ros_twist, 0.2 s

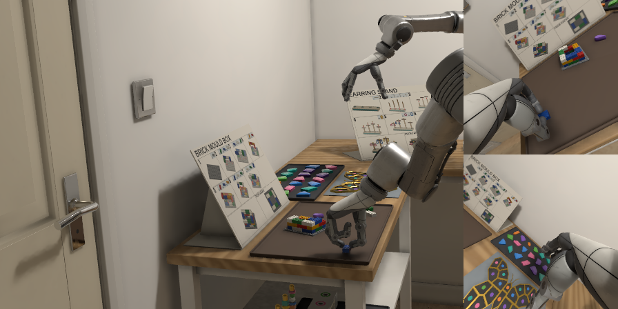R 526 -421 297, 0 0 -100, 100 0 0, 104, tips 9 -10 133, 25 112 135, 7 113 135, -11 113 131. L 557 255 22, 0 0 -100, -100 8 0, 1, tips 18 -38 122, 19 -64 124, 7 -48 75, -10 -44 66. Camera 469 1637 528, 24 -95 -19, -97 -23 -6

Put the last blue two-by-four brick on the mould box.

right_twist: {linear: {x: 0.000, y: 0.000, z: 0.000}, angular: {x: 0.00, y: 0.00, z: 0.00}}
right_gripper: {position: 0.104}
right_thumb: {thumb_x: 0.000, thumb_y: 0.000, thumb_z: 0.000}
right_index: {index_x: 0.000, index_y: 0.000, index_z: 0.000}
right_middle: {middle_x: 0.000, middle_y: 0.000, middle_z: 0.000}
right_ring: {ring_x: 0.000, ring_y: 0.000, ring_z: 0.000}
left_twist: {linear: {x: 0.028, y: -0.046, z: 0.081}, angular: {x: 0.00, y: 0.00, z: -0.13}}
left_gripper: {position: 0.000}
left_thumb: {thumb_x: 0.000, thumb_y: 0.000, thumb_z: 0.000}
left_index: {index_x: 0.002, index_y: 0.006, index_z: 0.000}
left_middle: {middle_x: 0.000, middle_y: 0.000, middle_z: -0.009}
left_ring: {ring_x: 0.000, ring_y: -0.005, ring_z: -0.007}
